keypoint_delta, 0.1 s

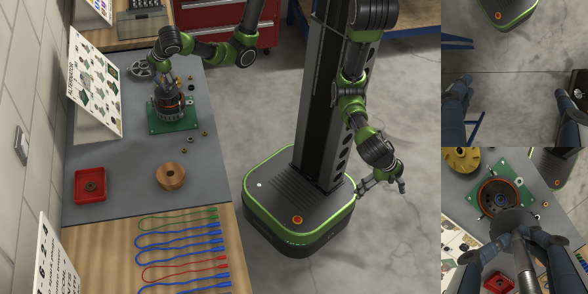R -240 1225 1348, 7 100 -4, 89 -8 -46, 7, tips 0 -12 144, 12 13 146, -12 12 146. L 492 1339 939, 0 100 0, 100 0 6, 126, tips 0 75 145, 12 -74 147, -12 -74 147. Base. Camera 1439, -2 76 65, 100 3 0

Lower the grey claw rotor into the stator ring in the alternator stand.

R496500552509499495495500501t500531480i500472485m500473485 L500500500 B500500500
